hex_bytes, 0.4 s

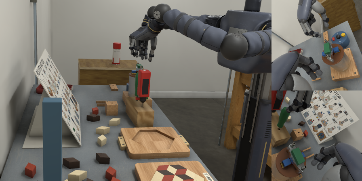R 36 271 1569, 0 100 1, -71 1 -70, 32, tips 15 23 124, 24 70 126, 6 70 125, -10 40 66, -21 39 60. L 67 251 1380, 0 100 0, 53 0 -85, 29, tips 15 -25 125, 24 -69 126, 6 -69 126, -10 -40 66, -21 -39 60. Base. Camera 509, 2 28 96, 100 -7 0

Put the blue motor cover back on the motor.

7157308957EA80C4AAAAC800800800800800800800800800800800800800800800800800800800800800B1F800800800800800800800800800800800800800800800800800800
